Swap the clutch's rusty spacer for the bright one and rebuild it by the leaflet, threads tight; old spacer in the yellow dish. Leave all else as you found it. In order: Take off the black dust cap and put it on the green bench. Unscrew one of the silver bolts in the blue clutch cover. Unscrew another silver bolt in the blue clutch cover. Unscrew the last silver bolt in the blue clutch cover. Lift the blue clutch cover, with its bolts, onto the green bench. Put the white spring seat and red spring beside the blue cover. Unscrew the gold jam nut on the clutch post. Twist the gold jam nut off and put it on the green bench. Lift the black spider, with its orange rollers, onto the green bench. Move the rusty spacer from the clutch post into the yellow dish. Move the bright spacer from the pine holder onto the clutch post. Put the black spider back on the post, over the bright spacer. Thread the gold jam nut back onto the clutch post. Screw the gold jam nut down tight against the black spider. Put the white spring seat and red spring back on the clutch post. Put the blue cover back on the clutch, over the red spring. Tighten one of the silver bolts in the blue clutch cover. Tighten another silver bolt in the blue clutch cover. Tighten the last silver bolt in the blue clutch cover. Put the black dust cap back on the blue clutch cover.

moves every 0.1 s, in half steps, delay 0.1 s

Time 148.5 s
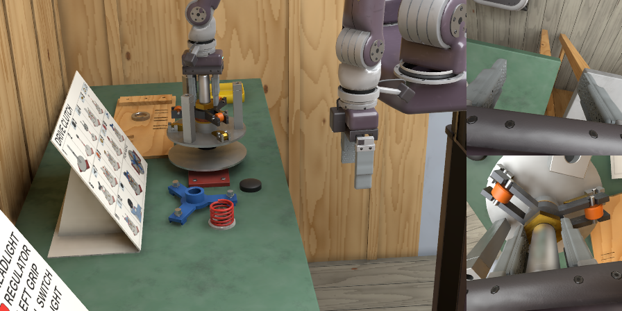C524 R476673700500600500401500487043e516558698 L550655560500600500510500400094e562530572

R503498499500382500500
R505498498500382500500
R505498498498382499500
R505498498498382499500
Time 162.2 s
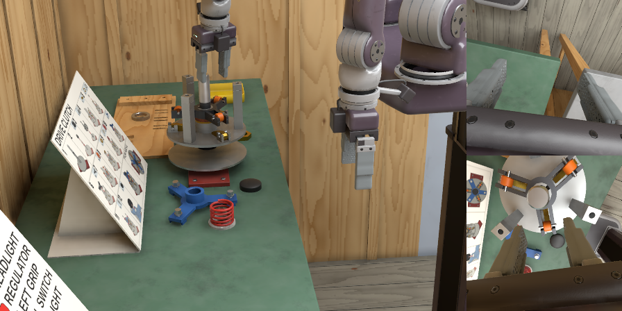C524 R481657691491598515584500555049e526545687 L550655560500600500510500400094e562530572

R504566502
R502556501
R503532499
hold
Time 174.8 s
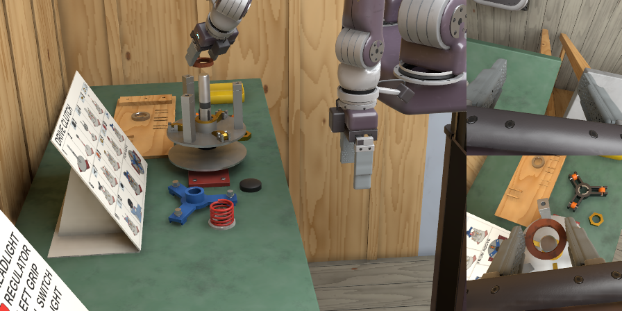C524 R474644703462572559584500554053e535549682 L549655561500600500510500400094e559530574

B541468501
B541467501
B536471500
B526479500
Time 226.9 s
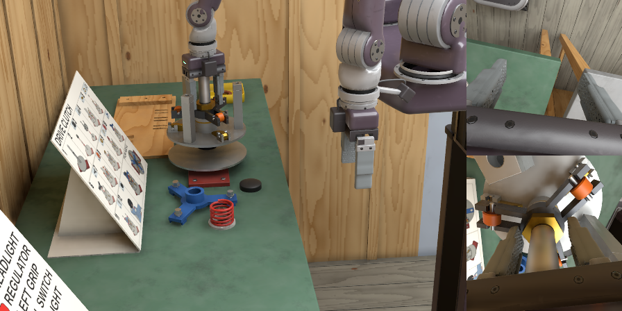C524 R476674700500600500585500553059e515559698 L550655560500600500510500400094e561530572

R502498501500490500460
R502498501500500500460
R504498502500500500460
R504498502500500500490
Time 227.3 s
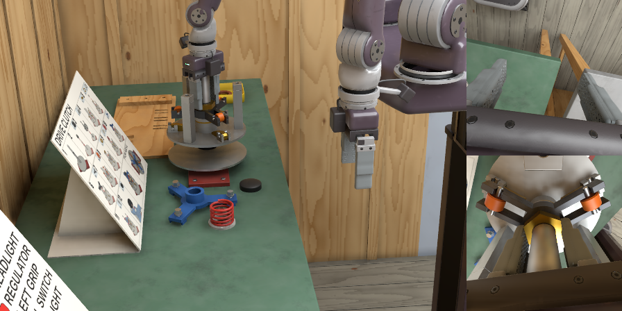C524 R476674700500600500573500569043e515559698 L550655560500600500510500400094e561530572

R504498502500526500490
R504498502500574500490
R504498502500608500500
R504498502500618500500
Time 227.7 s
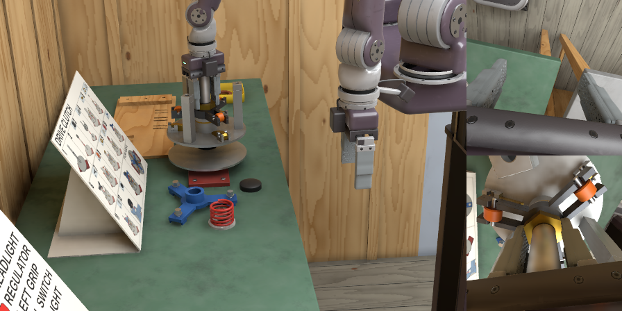C524 R476674699500600500592500540043e515559698 L550655560500600500510500400094e561530572

R505498503500618500500
R505498503500620500500
R507498504501618498500
R508498502501618498500
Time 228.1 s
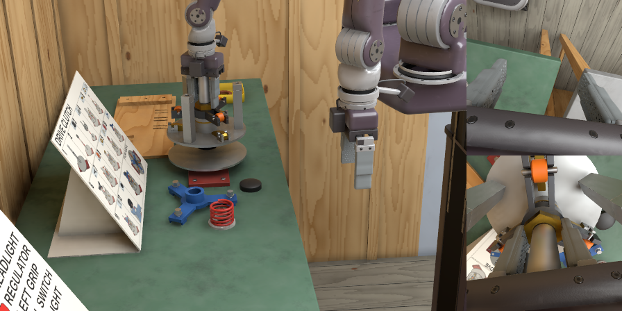C524 R475674699500600500584500446043e515559698 L549655560500600500510500400094e561530572

R508498502501620498500
R510498503501620498500
R511498501501618498500
R511498501501618498500
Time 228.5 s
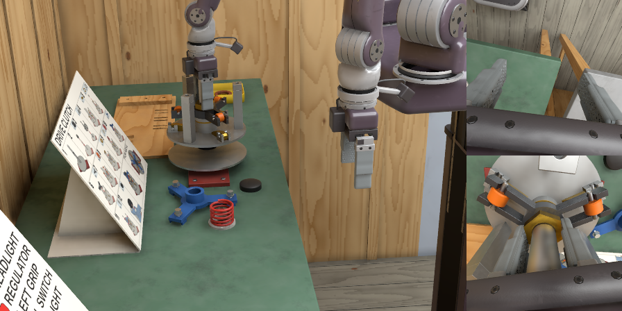C524 R475674700499600499524500403043e515559698 L549655561500600500510500400094e561530572

R512498499501618498500
R510498498502620496500
R511498497502618496500
R511498497501618498500
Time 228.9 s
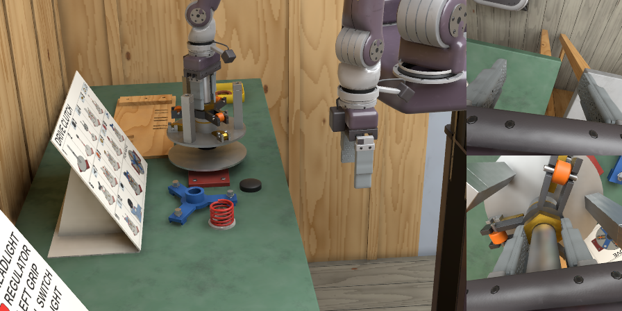C524 R475674700499600500433499426043e515559698 L550655561500600500510500400094e561530572

R509498496501620498500
R509498496499620497500
R507498495499620497500
R507498495499620497500
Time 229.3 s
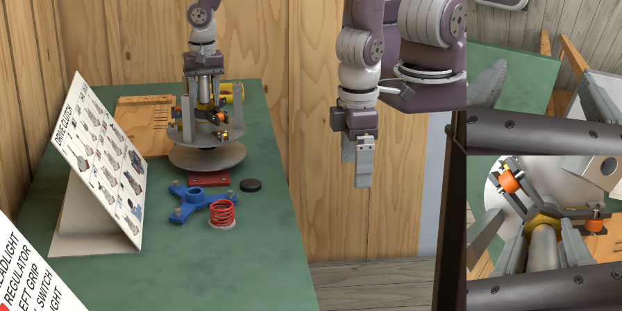C524 R476674701499600500400499493043e515559698 L550655561500600500510500400094e561530572

R505498494499614497500
R505498494499604497500
R505498494499598497500
R503498495499596497500
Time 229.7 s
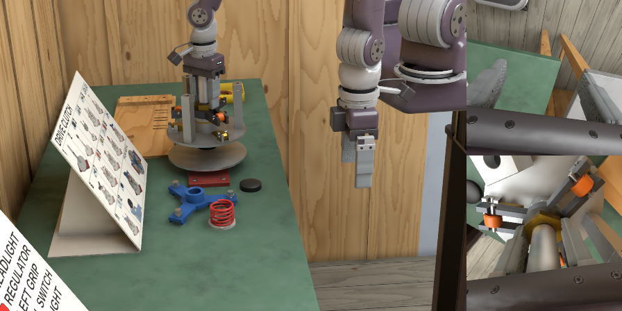C524 R476674700499600500425499566043e515559698 L550655561500600500510500400094e561530572

R503498495499578497500
R502498496498542499490
R504498497500516500490
R505498498500508500490
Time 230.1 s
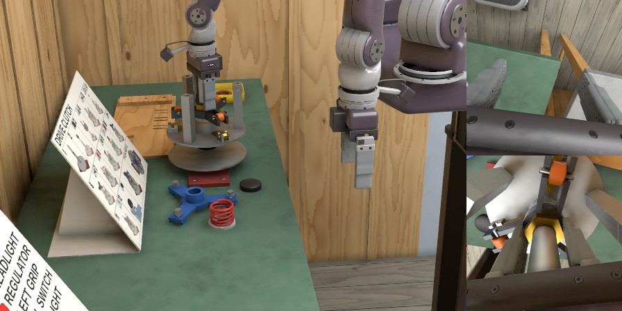C524 R476674700500600500458500591047e515559698 L550655561500600500510500400094e561530572

R505498498500506500490
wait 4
R505498498498506499515
hold
hold
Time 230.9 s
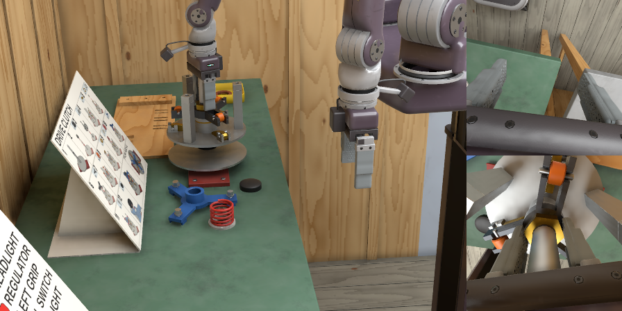C524 R476674700500600500459500591063e515559698 L550655561500600500510500400094e561530572

hold
R502486501
R502462501
R502436501
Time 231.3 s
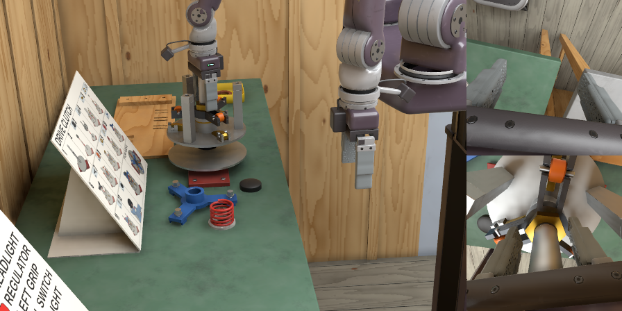C524 R476673700500600500460500592062e515558698 L550655560500600500510500400094e561530572

R502416501
R501408498501496498500
R502412496501490498500
R506432476501478498512
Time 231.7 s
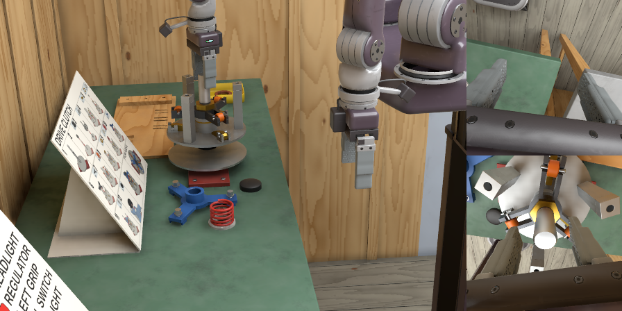C524 R476657700500600500459500591062e522547697 L550655560500600500510500400094e561530572

R508458446500462500500
R512490416498446499500
R515516393498434499500
R515534384498426499500
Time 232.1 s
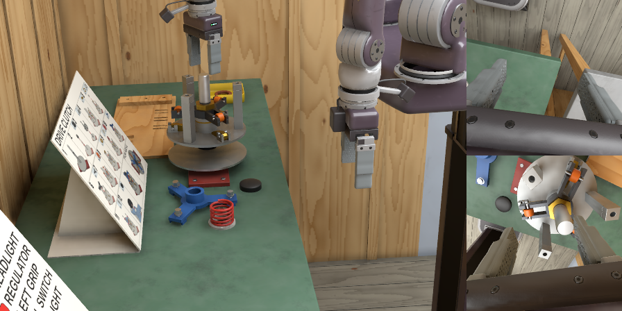C524 R478648689500600500437500578074e527541691 L550655561500600500510500400094e561530572

R518544383498424499500
R517552385498424499500
R517558389497424501500
R515564393497424501500
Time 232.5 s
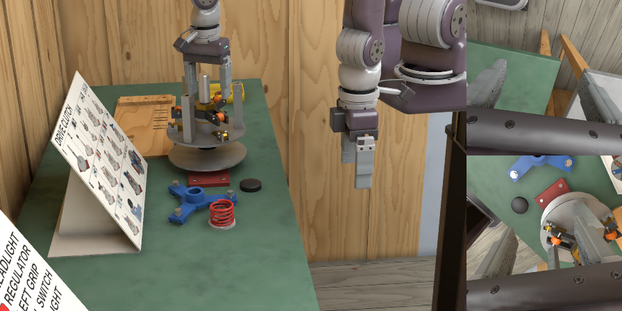C524 R481658661501600501404500527074e523549674 L550655560500600500510500400094e561530572

R517570394497424501500
R514576399497424501500
R514580404497424501500
R514588413497424501500
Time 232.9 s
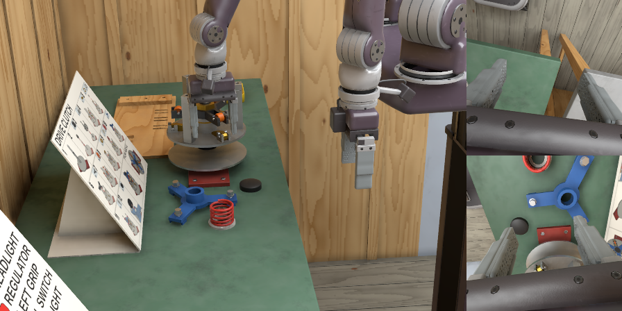C524 R484671642500600501402500479074e521560662 L550655560500600500510500400094e561530572

R512594425496426500500
R510588446496436500500
R505572469497452501500
R505548487497470501500
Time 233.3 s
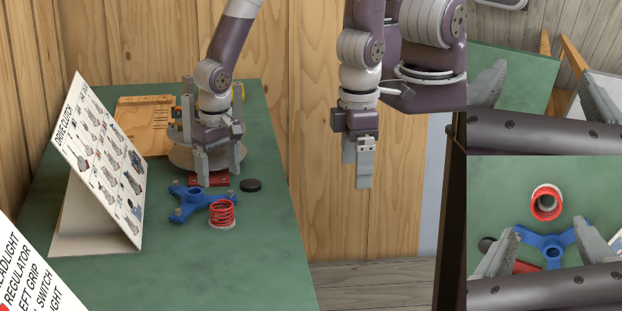C524 R486690625501600501426501432074e520578651 L550655560500600500510500400094e561530572

R504522497497486501500
R502504501
hold
hold
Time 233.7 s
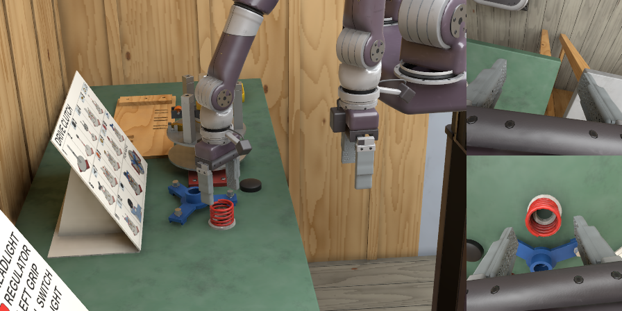C524 R486697623500600500436500423074e520584649 L550655560500600500510500400094e561530572

R499520502
R500542500499500502500
R500556500
R500558500
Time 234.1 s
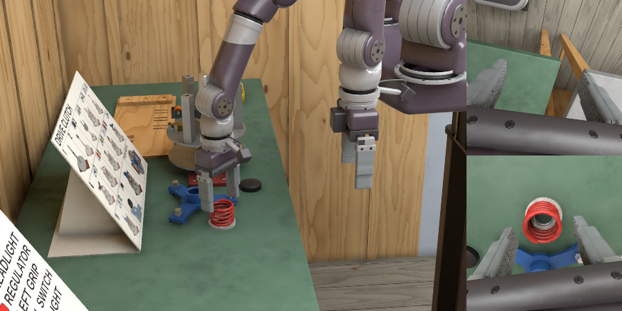C524 R486703623500600500436500423074e519588649 L550655560500600500510500400094e561530572

R501552503
R503542504
R502524501
hold
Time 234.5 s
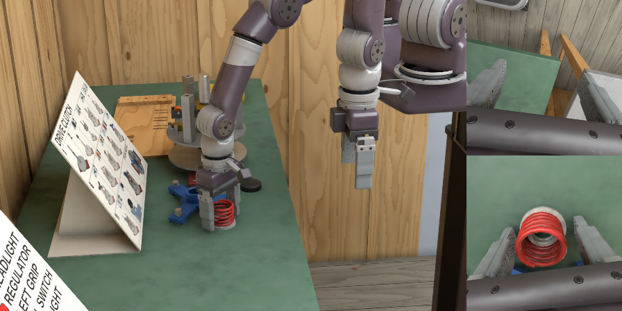C524 R486713623500600500436500423074e519599648 L550655560500600500510500400094e561530572

hold
R501498503500500500460
R501498503500500500460
R501498503500500500460
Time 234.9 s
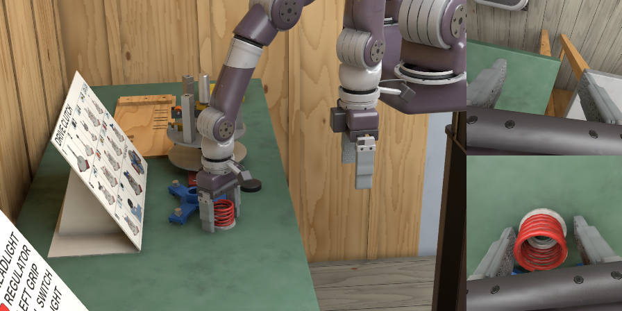C524 R486714623500600500436500423059e519600648 L550655560500600500510500400094e561530572

R502498501499500502490
R502498501499500502490
R502498501500500500490
hold
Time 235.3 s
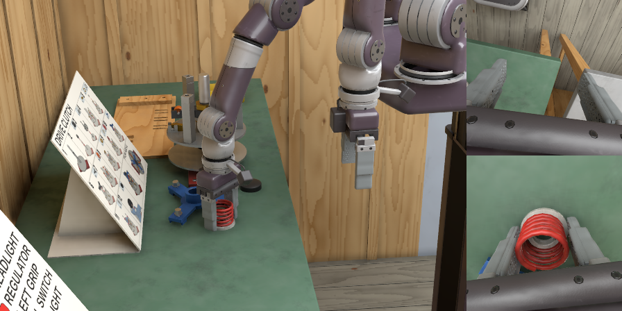C524 R486714623500600500436500423059e519600648 L550655560500600500510500400094e561530572

hold
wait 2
R502470505500502500500
R501440512500504500500
R498412530500506500500
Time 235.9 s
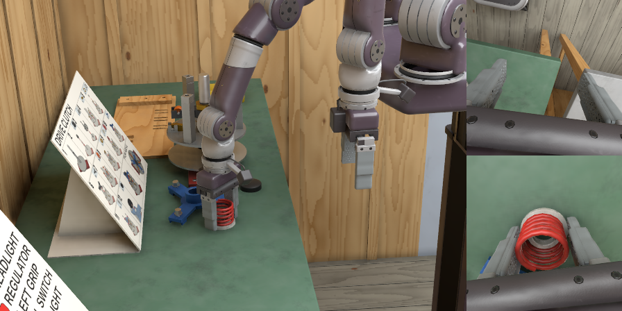C524 R486712623500600500436500423059e519598648 L550655560500600500510500400094e561530572

R496396555500510500500
R492390572501510498500
R491394586501510498500
R491400595501512498500
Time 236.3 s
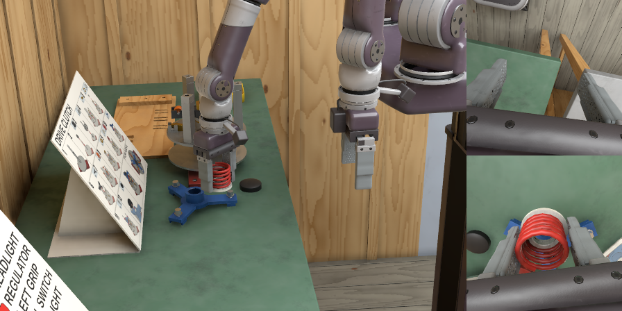C524 R484692633499600499432499427059e518577655 L550655560500600500510500400094e561530572

R491404599501512498500
R490412601504510497500
R490416605504510497500
R488418609503510499500
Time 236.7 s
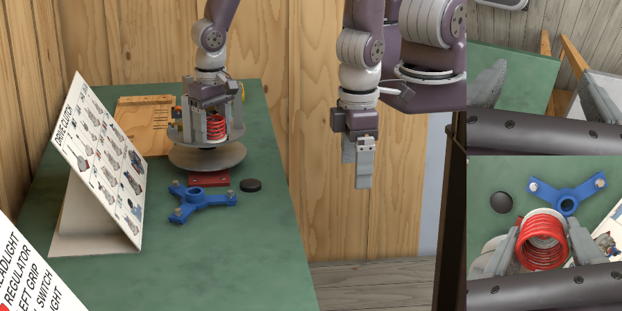C524 R482672653499600499426499433059e520558670 L550655560500600500510500400094e561530572

R487422611501510498500
R487426615501512498500
R488434618503512499500
R486446617503510499500
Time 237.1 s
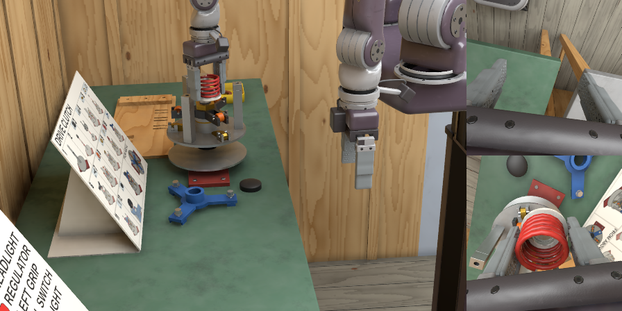C524 R479656676500600499421499439059e524546685 L550655560500600500510500400094e561530572

R487464611503508499500
R491492583502508501500
R496514550
R500514522
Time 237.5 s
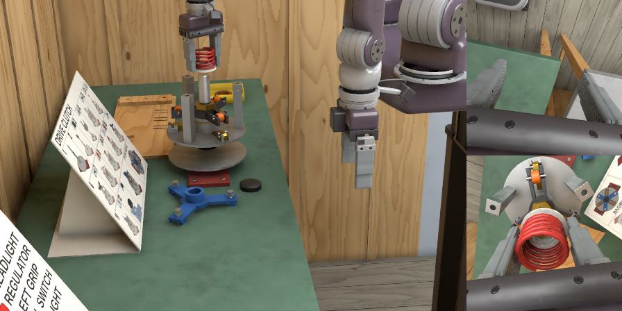C524 R476649698500600499417499444059e525543696 L550655561500600500510500400094e561530572

R501504507
R504498502500502500500
hold
R503500499500500500500
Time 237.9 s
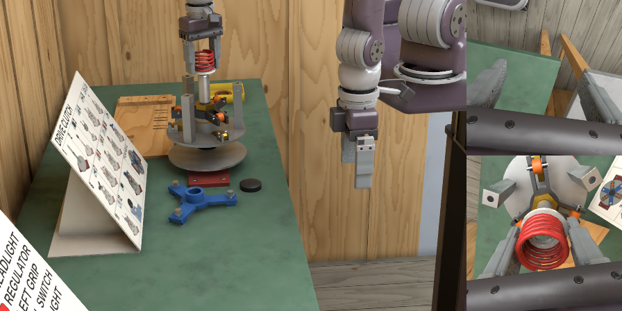C524 R476651701499600500416499445059e524544698 L550655560500600500510500400094e561530572

R503512499
R502526501501500498500
R502542501
R504558502500500500500
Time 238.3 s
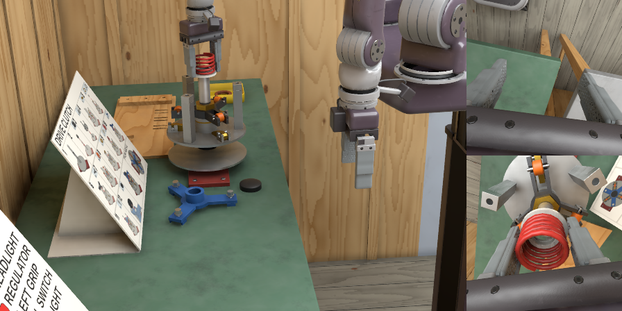C524 R476654701500600500416500445059e523546698 L550655560500600500510500400094e561530572

R504572505
R505586503
R504572505
R506558505
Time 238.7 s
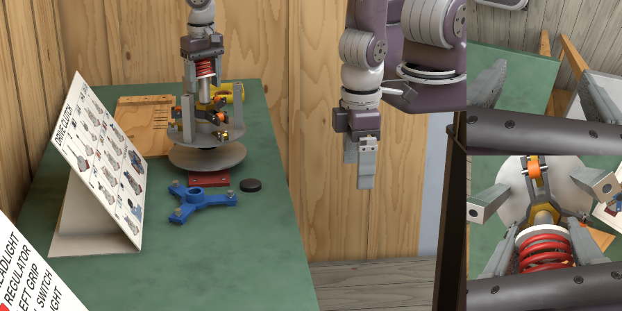C524 R475664700498600500416498445059e518553698 L550655560500600500510500400094e561530572

R494504503500500500500
R493504505
hold
hold
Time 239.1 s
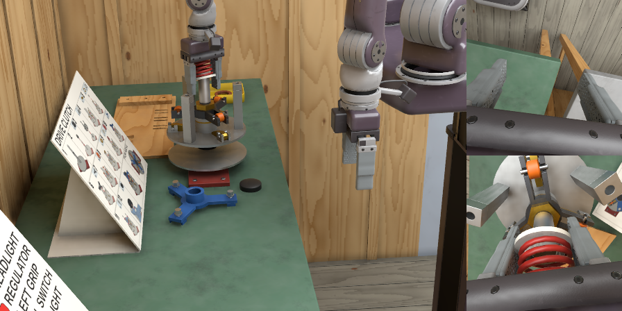C524 R475664700498600501416499445059e519552698 L550655560500600500510500400094e561530572

hold
hold
R494504503
R495502502
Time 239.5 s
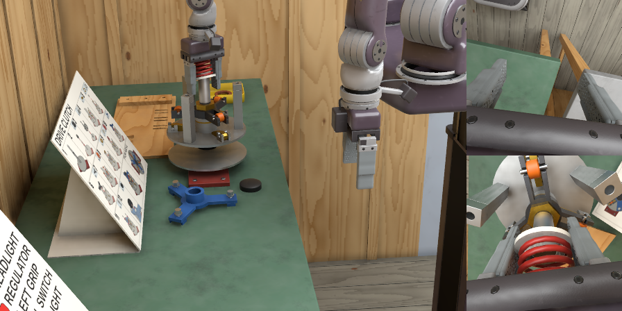C524 R475664700498600501416498445059e519552698 L550655560500600500510500400094e561530572

R496502503
R499500502
hold
R500500500498500499510
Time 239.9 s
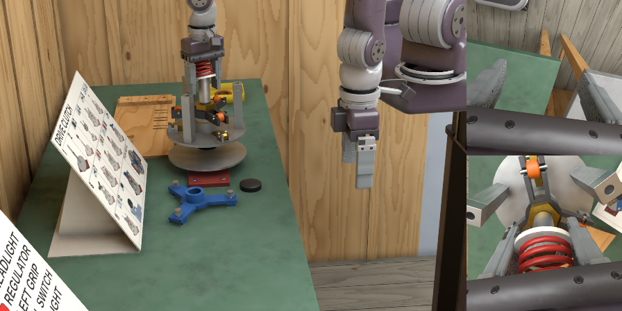C524 R475664700498600501416498446059e519552698 L550655560500600500510500400094e561530572

hold
hold
hold
R502498501
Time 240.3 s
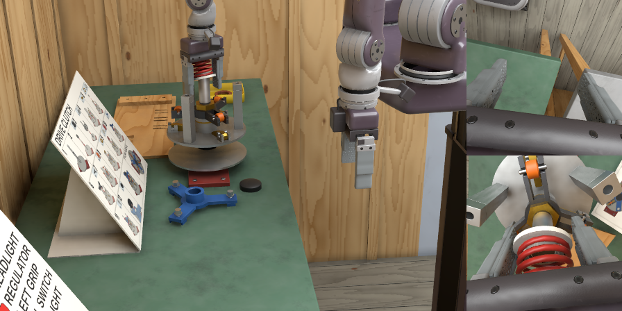C524 R475664700498600500416498445069e519552698 L550655560500600500510500400094e561530572

R502490501496500498500
R502480501495500497500
R504478502492500494500
R504482500489500492500
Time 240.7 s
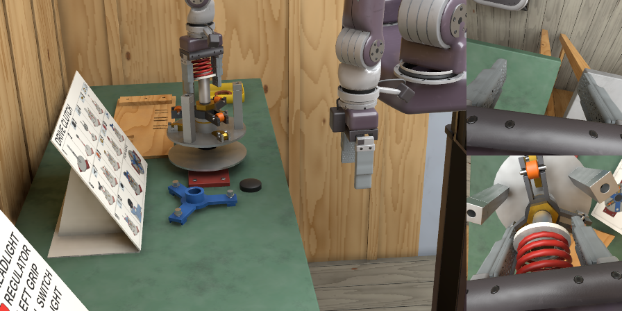C524 R475661700499600498416498446069e520550699 L550655560500600500510500400094e561530572

R502486501485500490500
R502488501486500488500
R500490500486500488500
R503490499485500490500
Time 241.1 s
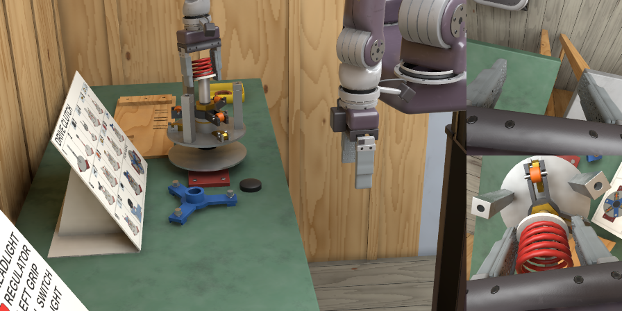C524 R475659700507599488416500446069e518552702 L550655560500600500510500400094e561530572

R503488499485498490500
R504488500485498490500
R503490499488500494500
R501492498491500495500
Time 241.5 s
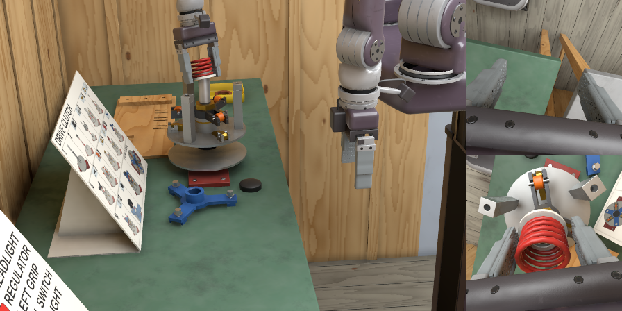C524 R476657700514597479417500445069e517553705 L550655560500600500510500400094e561530572

R503496499495500497500
hold
hold
R502498501
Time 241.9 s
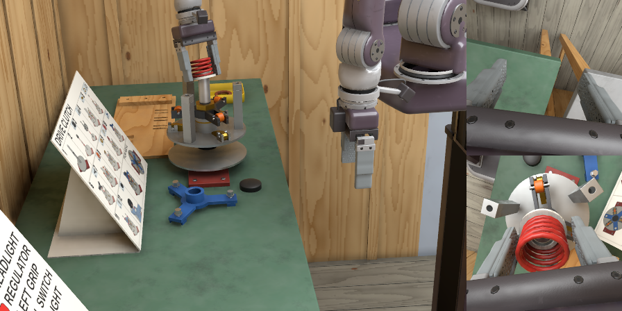C524 R475656700516595475417500445069e516554706 L550655560500600500510500400094e561530572

hold
hold
R503498499500500500477
hold
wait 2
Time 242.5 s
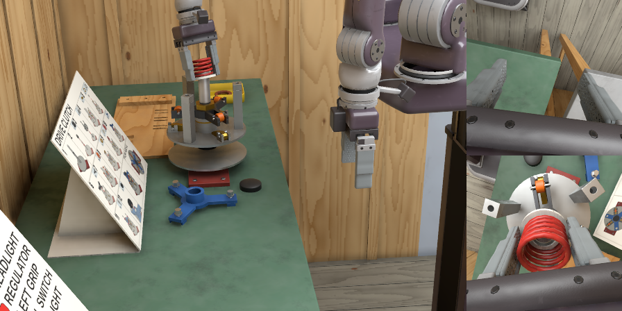C524 R476656700516595475417500445059e516554706 L550655561500600500510500400094e561530572

hold
R498498499504500502500
R498498499508500506500
R500498500513500509500
R500498500515500510500
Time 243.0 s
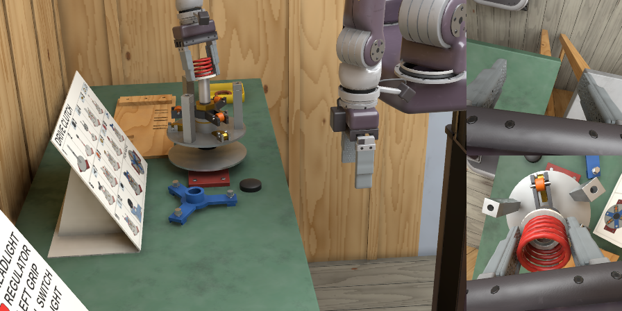C524 R476656700514597479417500445059e517553705 L550655561500600500510500400094e561530572

R500498500515500510500
R500498500515500510500
R500496500517500511500
R500496500516500513500
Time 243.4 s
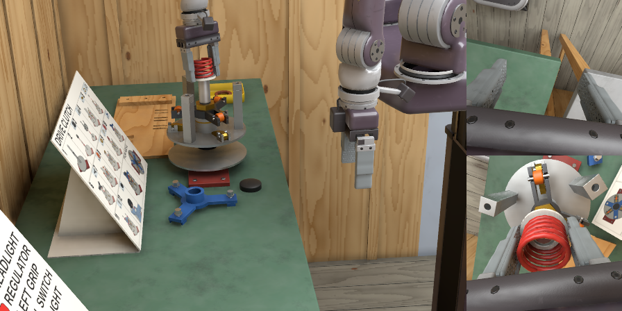C524 R476656700506599492417501445059e520549700 L550655560500600500510500400094e561530572

R500496500512500511500
R500496500510500507500
hold
hold
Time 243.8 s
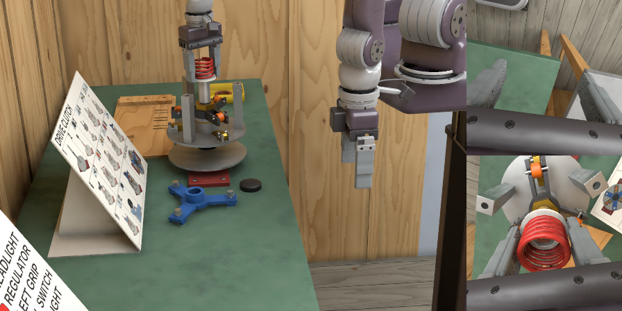C524 R476656700501600500416501445059e522547698 L550655560500600500510500400094e561530572

hold
R500508500501500503500
R500520500
R502534501502500501500
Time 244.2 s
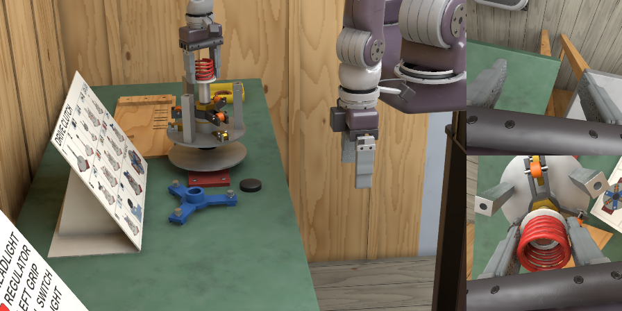C524 R476657700500600500416500445059e521548698 L550655561500600500510500400094e561530572

R502544501
R500550500
R502548501
R502536501
